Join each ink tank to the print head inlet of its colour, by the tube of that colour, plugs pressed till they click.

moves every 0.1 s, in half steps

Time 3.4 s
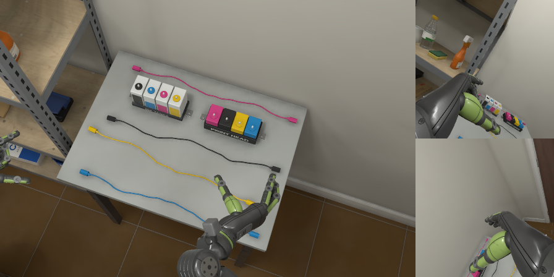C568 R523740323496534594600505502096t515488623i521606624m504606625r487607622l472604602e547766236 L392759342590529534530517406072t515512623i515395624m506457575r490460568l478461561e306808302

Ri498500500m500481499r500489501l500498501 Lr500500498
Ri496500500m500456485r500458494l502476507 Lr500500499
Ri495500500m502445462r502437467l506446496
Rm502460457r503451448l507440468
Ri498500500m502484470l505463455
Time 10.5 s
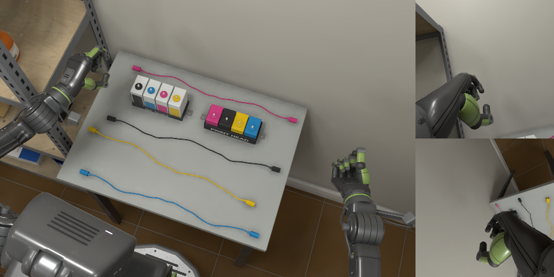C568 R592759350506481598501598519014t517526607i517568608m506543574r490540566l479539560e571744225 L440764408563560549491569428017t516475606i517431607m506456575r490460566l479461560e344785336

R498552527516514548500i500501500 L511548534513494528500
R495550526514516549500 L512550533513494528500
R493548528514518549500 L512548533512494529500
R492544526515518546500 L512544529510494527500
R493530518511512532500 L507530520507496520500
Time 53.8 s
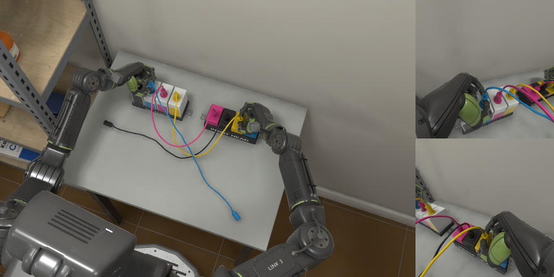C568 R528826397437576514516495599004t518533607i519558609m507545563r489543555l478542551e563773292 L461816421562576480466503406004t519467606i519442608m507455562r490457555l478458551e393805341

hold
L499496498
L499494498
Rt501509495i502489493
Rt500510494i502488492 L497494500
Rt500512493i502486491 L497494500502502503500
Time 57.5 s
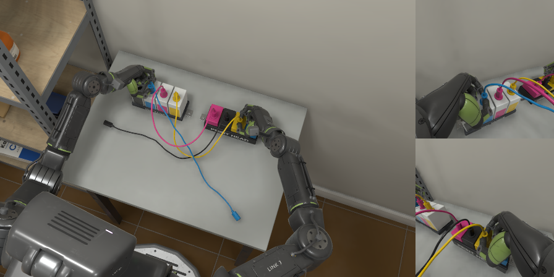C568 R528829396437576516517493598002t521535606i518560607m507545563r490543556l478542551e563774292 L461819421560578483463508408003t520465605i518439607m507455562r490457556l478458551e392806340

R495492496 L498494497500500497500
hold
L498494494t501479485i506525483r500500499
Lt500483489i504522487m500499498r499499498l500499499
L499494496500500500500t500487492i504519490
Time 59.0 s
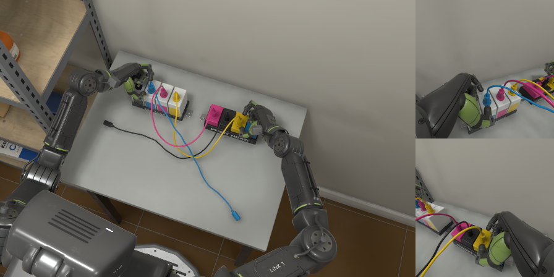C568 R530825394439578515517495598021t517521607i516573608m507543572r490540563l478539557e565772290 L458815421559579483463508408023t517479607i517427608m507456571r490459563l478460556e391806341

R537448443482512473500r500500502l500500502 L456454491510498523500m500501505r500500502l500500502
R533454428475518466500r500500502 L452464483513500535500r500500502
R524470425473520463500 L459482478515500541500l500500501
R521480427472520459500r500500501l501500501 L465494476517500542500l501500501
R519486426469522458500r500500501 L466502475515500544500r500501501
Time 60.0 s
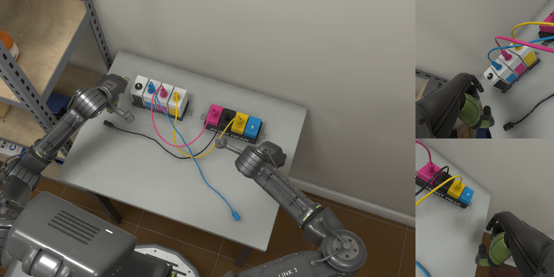C568 R543816353508597478558514581021t517522607i517572607m507543574r490540566l479539560e573748283 L435816410484598512459505409022t517479606i517428608m507456574r490460566l478461559e377802342

R469522421468518457500e468506571 L467534472517498542500
R453534420467518455500e451520591 L465540473518498544500
R440546420467518455500e431524609 L466544475516500545500
R435554423468516457500e412524616 L472546479515500544500
R440556433469516458500e400524610 L477544482514498539500
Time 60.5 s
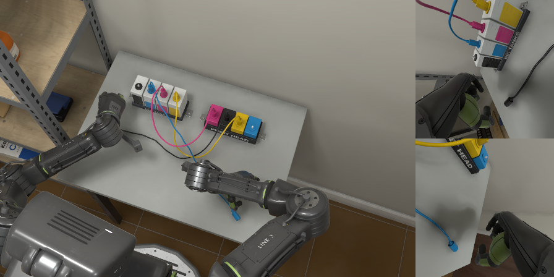C568 R531827331538577449574507567021t517522607i517572607m507543574r490540566l479539560e559752307 L425827404446580526459502409022t517479606i517428608m507456574r490460566l478461559e373804338

R456554451473514463500e400528590 L484544485511498532500
R470548470478512471500e415526563 L492538489511500524500
R484536485486510481500e437522539 L498530494508500517500
R494524495492506489500e461516521 L500520497503500510500
R499512496e484504509 L500508497501500504500
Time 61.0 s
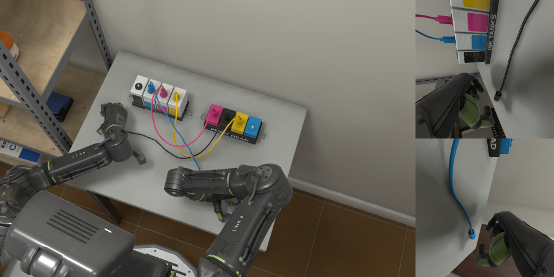C568 R526837325548559435581500559021t517522607i517572607m507543574r490540566l479539560e539758323 L423836403432567530460500409022t517479606i517428608m507456574r490460566l478461559e375806336

hold
R499498498500500500500 L500498497
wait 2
L502498499
hold
R502498499
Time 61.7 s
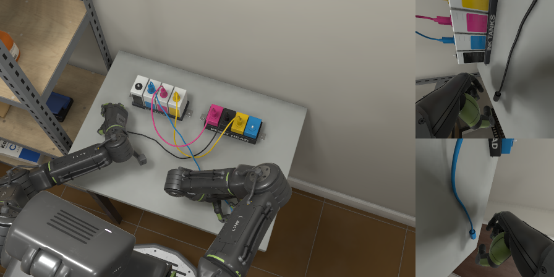C568 R526837325548559435581500559021t517522607i517572607m507543574r490540566l479539560e539758324 L423836403432567530460500409022t517479606i517428608m507456574r490460566l478461559e376806336

R503500498
hold
hold
hold
R502514499504500502500t500505500i500495500 L499514498502500503500t500495500i500505500
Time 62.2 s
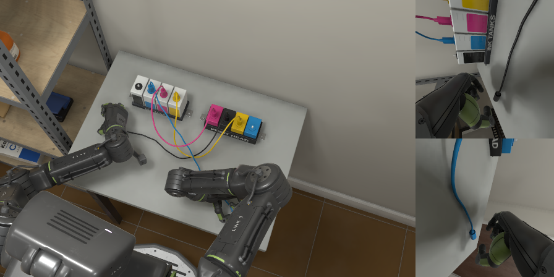C568 R526837325547560435581500559021t517522607i517572607m507543574r490540566l479539560e539758323 L423836403432567530460500409021t517479606i517428608m507456574r490460566l478461559e376806336

R503528498506500505500 L500530497502500506500
R503532498506500505500i500495500 L502536499502500506500i500505500
R502530496505500504500t500502500i500495500 L502530499t500498500i500505500
R500520497i500495500 L500520497501500502500t500498500i500505500
R500510497t500502500i500495500 L500510497t501498500i501505500
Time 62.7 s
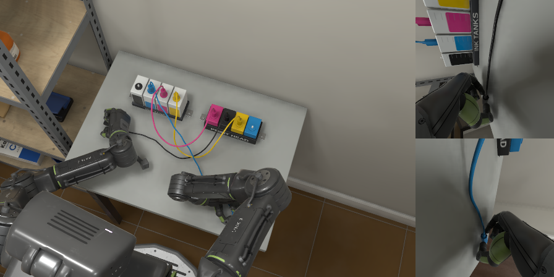C568 R527845325545564438581500559011t517527607i518564608m507543574r490540566l479539560e539763322 L423844403430564531460500408011t517473606i518437608m507456574r490460566l478461559e377808334

Rt501503500i501495500 Lt501497500i501505500
Rt501504500i501495500 Lt500496500i500505500
Rt501504500i501495500 L499498498t500496500i500504500
Rt500504500 Lt500496500
Rt500501500i500499500 Lt500499499i500503499
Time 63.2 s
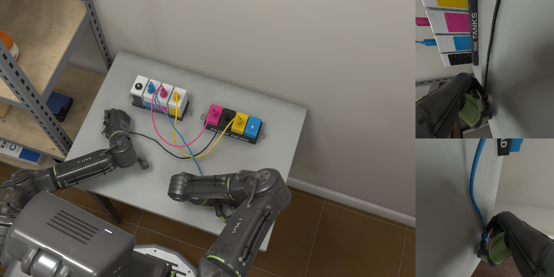C568 R527845325546564438581500559004t517532607i519559608m507543574r490540566l479539560e539763322 L423845403430564531460500408005t517468607i518442608m507456574r490460566l478461559e378808334

Rt501505497i501494497m500500499r500500499l500500499 Lt501494497i502508496m500500497r500500498l500499498
R499498498t502511494i502488493m500500497r500500497l500500497 L499496498t502489494i503512493r500500497l501500497
R500484500t502515491i503484490l501500497 L500480500t501494497i501507496m500500497r500500497l501499497
R501464504502500503500t501513493i503486491m500500497r500500497 L503462500501500494500t501493496i500509495m500500497r500500497l501499498
R506444528514496515500t500508495i502490494m500500497r500500497l501501497 L511438512499494478500t500495497i498508495m500500497r500500497l501499498
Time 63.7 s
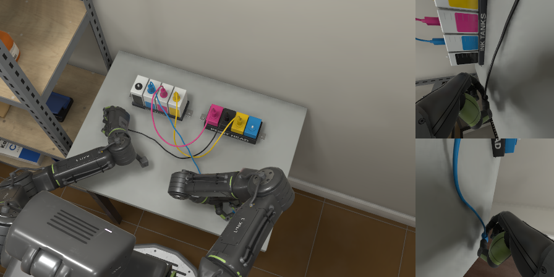C568 R527840327544566439580501560003t518533606i519558608m507543570r490540562l479539556e541760322 L423839403432567530460502408003t518467606i519442608m507456570r490460562l479460556e377807334

R510434557528494527500t500505497i501493496m500500497e550424480 L521422522496488461500i501508496m500500497r500500497l500500498
R515438574533492535500t500506497i501492496m500500497r500500497l500500498e558422467 L528424527494486452500m500500497r500500497l500500498
R517448580536490538500t500505497m500500497r500501497l500500498e563436453 L529434528493484448500m500500497l500500498
R517456580537490540500m500500497l500500498e561454445 L529444528495484446500i501508495m500500497r500499497l500499498
R517460580537490540500i502492495m500500497r500501497l500501498e556466441 L527448530495484446500
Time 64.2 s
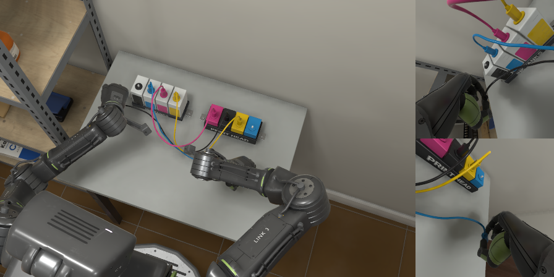C568 R530827349520593468574507567003t518533606i518558608m507543565r490541558l479540553e556743311 L432822411468593519477511403003t518467607i518442608m507456565r490459558l479459552e381806339

R517464582539492539500t500507495i502490494m500501498 L529452528495484446500m500499498l500499498
R517472582540492540500t500509495i502489493m500501498r500501498l500501499 L528460527495484446500m500499498r499499499
R519476583540490540500t501511494i503487492m500501499l500501499 L528464527495484446500
R521480582539490539500t501512493i503486491m500501499r499501499 L526468528495486446500
R520486580537492540500t501514492i504484490e523518463 L528472527495486446500r500498499
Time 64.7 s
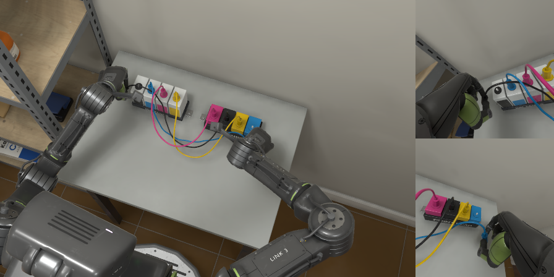C568 R534821374485599504565507576003t518533606i518558608m507545563r490542556l478541551e568742296 L442812419516598512498512401004t518467607i518442608m507455563r490458556l478458551e388806340

R519490578538492541500r500501500e516524471 L528478527495484446500e522506496
R518498574539492539500e510534477 L524486525496484448500
R517504567536492535500e503538490 L521492522496486451500
R513514548531494532500 L515506514496488458500
R509522528525496526500 L508514507497490465500e499514478
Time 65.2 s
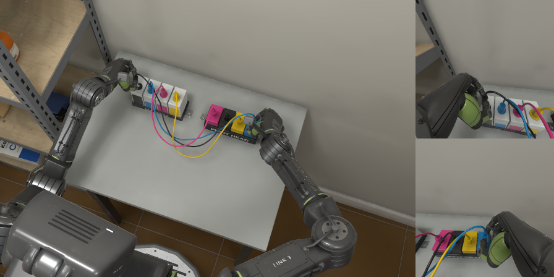C568 R538821393453583531557502582004t518533606i518558608m507545563r490543556l478542551e570750291 L450811425556582512515504401004t518467607i518442608m507455563r490457556l478458551e393809336

R503524510518496517500 L503518500499494476500e486508485
R498520501510498510500t500512493i503486491 L497516500499496486500e483504490
R499512498t500508495i502490494m500500499r500501499 L499510498500498493500
R499504498t500504497i502492496
L499498498
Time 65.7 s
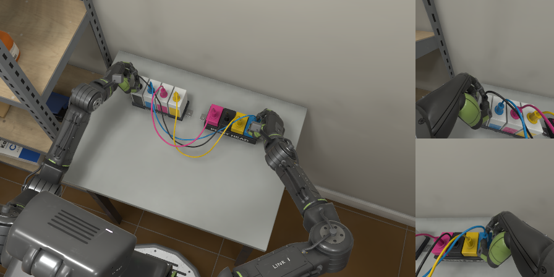C568 R538824394447577535556501583004t518533606i519558608m507545562r490544555l478542551e570756289 L451814425564576513518501402004t518467607i518442608m507455563r490457556l478458551e390811333

hold
Rr499500500
hold
R496498498
hold
R496496498
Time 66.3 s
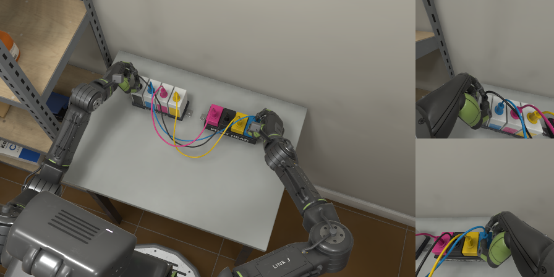C568 R538825394447577535556501583003t518533606i519558608m507545562r489544556l478542551e570756289 L451813425564576513518502402004t518467607i518442608m507455563r490457556l478458551e391811333

hold
L498496497
hold
R499500498502498499500 L497500500502502499500
R500504497 L497502500504506499500
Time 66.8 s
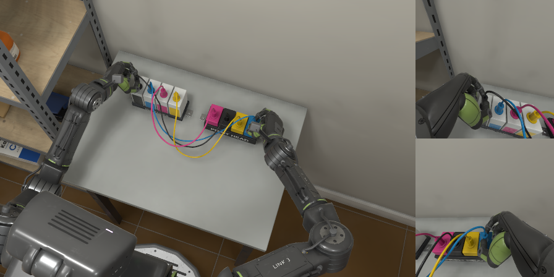C568 R538824394447577535555500583003t518533606i519558608m507545562r489544556l478542551e570756289 L451813425564576513518502402004t518467607i518442608m507455563r490457556l478458551e390811333

R500506497502498499500 L498504497506508501500
R499504498503498498500 L498506497504506499500
R497504500 L499506498503504498500
R498506497 L499506498
R498506497 L499504498500500500500
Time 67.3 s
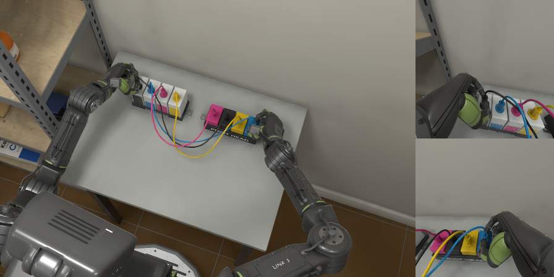C568 R538827394447577536554498584003t518533606i519558608m507545562r489544556l478542551e570758289 L451815425565575513513506401004t518467606i518442608m507455563r490457556l478458551e388811332

R499502498 L500502497
R499502498 L500500497
Rt499504497m500500501 L499500498
Rt499506496i501491494 Lt499496497
Rt499508496i501489493
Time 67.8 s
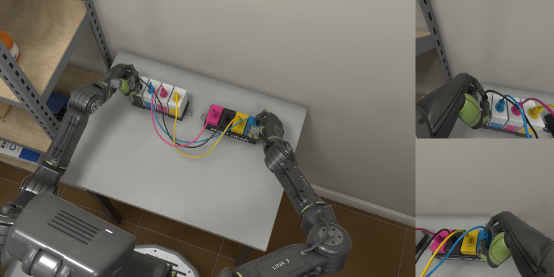C568 R538827394447577536554498584003t518533606i519558608m507545563r489544556l478542551e570759289 L451816425565575513513505401004t518467606i518442608m507455563r490457556l478458551e388811332

Rt500509495i502488492
R499502498t501517490i504481487r500499501 L499502498t499492495i502512493
R499506498t503525483i504475479 L499504498t500489494i503514491
R496508498t503523485i501477482 L500510497t500487493i503515490
R496516495t504526482i505474478r500500499 L499514496t500484491i504518488
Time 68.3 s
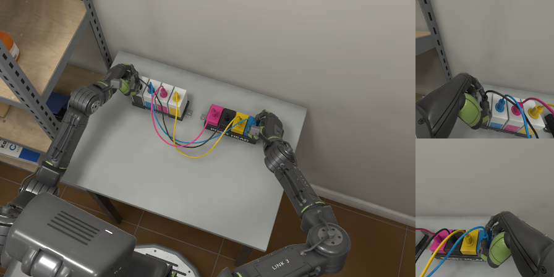C568 R538827394447577536554498584003t517533606i519558608m507545563r490543556l478542551e569759289 L451816425565575513513506401004t518467606i519442608m507455563r490457556l478458551e388811331

R496522495 L499520496t501482488i504520485
R495528494 L501526494t502479486i504522483
R494532492 L501532494t502477485i505525481
R494538492t503526481i506474480 L502538493t503474482i506527479
R492538493 L503542490t503474481i506526480
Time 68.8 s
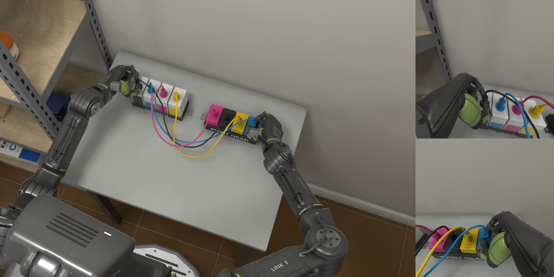C568 R538829394447577537554497584003t519534606i519560606m507545563r490543556l478541551e569762289 L451817425565574515514508401004t519466606i519441607m507455563r490457556l478458551e388812330

R494540492 L503546490
R494542492 L506540491
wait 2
Ri506473483
hold
R494536492 L502530493
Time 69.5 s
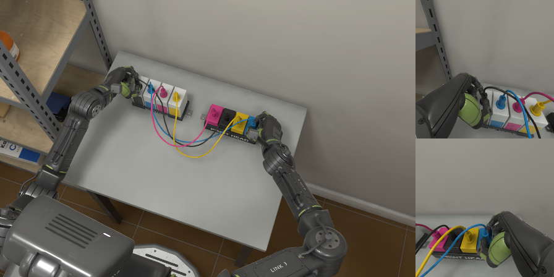C568 R537830393447576538554496584003t520535605i519561605m507545563r490543556l478541551e569763289 L451819424565574515514508401003t521464605i518439606m507455563r490457556l478458551e388812330

R495526494496500501500 L502520493496500501500
R496516495497500500500 L501512494
R496506495500500500500 L499502496499500498500
R496498495 L498496497
R495494496 L498492497502500499500
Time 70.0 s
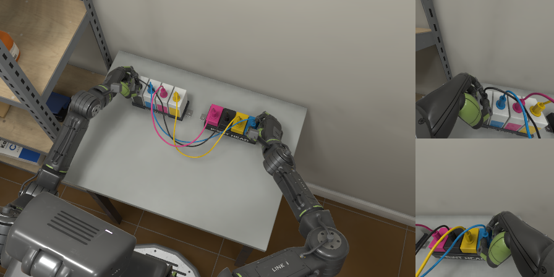C568 R537829393447576537554496584003t519535606i518560606m507545563r490543556l478541551e569763288 L450819424565574515514507401003t521465605i518439607m507455563r490457556l478458551e388813329

R495494496 L498490497
R495494496 Lt501478484i506526482m500499499
Lt500481486i505524484l500499500
Lt501478483i506526481
Lt502475480i507527478
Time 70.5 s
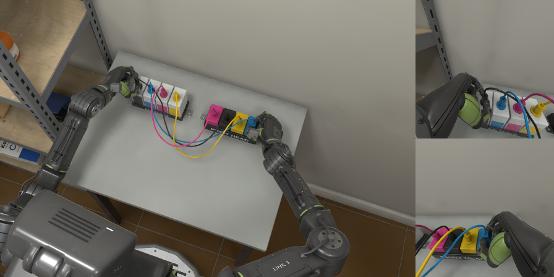C568 R538829393448577537554497584003t519535606i518560607m507545563r490543556l478541551e569763287 L450819425565574515514508401003t520465606i518440608m507454562r490457556l478458551e388813329

Rt502517491i504482490 Lt501482490i504518488
R495496496t500503499i501496499 L499494496t500497499i501504499
R493498498t500498500i500502500 L499496496t500502500i500499500
R493500498t500496500i499504500 L499498496t501505501i500496500
Rt500491500i499508500m500499502r500499501l500499501 Lt500508500i499493499m500501502r500501501l500501501
Rt498482503i497521503m500499505r500497503 Lt498517502i498480499m500501505r500501502l500501503
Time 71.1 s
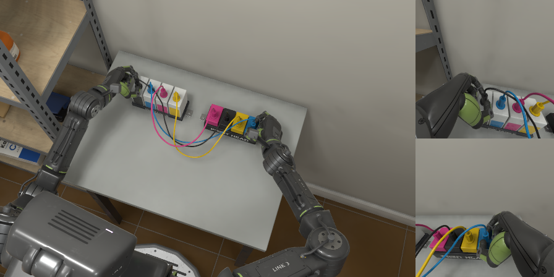C568 R537829393447576537554497584009t519530607i518564607m507545563r490542556l478541551e569763287 L450818424566574515514508401010t521470607i518436608m507455562r490457556l478458551e388813329

R502494496t497485503m500498507r500498506l501498505 L494494499t495516503i497481502m500501506r500502506l501502505
R508484491t497489502i499510502m500499507l501499504 L488484497t496512502i498489502m500500506r500501504l501502506
R514468485i500501500m500500506r500500503 L477468492t497505501m499500506r500501507
R516448468t499498500i500499500r500500502l500500502 L461450481m499501505r500501505
R517436452r500500502e527448452 L452438469i500501500m500501504r500501503l500500502
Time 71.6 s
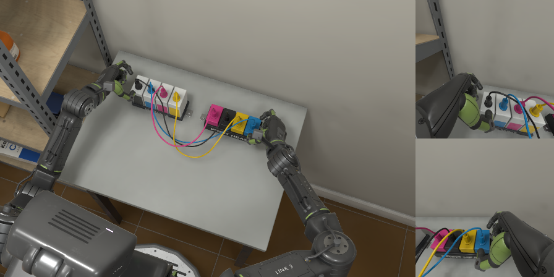C568 R540823390447576537554496584033t516513610i515581610m507543573r490540562l478539556e572758283 L446812422566574515514508401034t516486610i515419610m506456572r490460564l478460558e384812329

R510436440r500500502l500500502e525450444 L450436460499500498500r500500501
R503444438r500500502e520462443 L455442456m500500501r500500501
R498456447r500500502l501500502e515472446 L463452460
R496470458r500500502 L473466470500500500500
R496478475 L481478482
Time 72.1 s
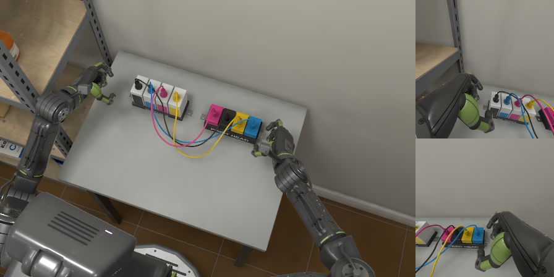C568 R542809375448576538554496584033t515513610i515581610m507543574r490540565l479539559e577749268 L435798412566574515514508401034t515487610i515419610m506457574r490460566l478460559e375811327

R498488487l500500501 L487486490
R497494492 L494494495499500498500
hold
hold
L499498498
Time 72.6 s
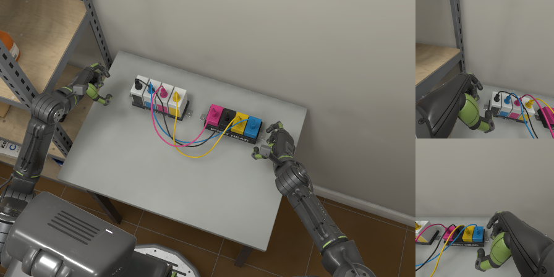C568 R541808373447576537554497584033t515513610i515581610m507543574r490540566l478539559e578748266 L434796411566573515514508401034t515487610i515419610m506457574r490460566l478460559e374811327

hold
hold
hold
hold
hold
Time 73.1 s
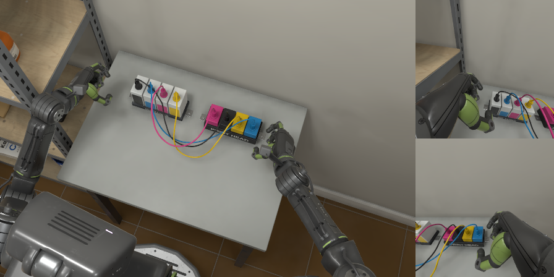C568 R542808373447576537554496584033t515513610i515581610m507543574r490540566l478539560e578748266 L434796411566573515514508401034t515487610i515419610m506457574r490460566l478460559e374811327

done
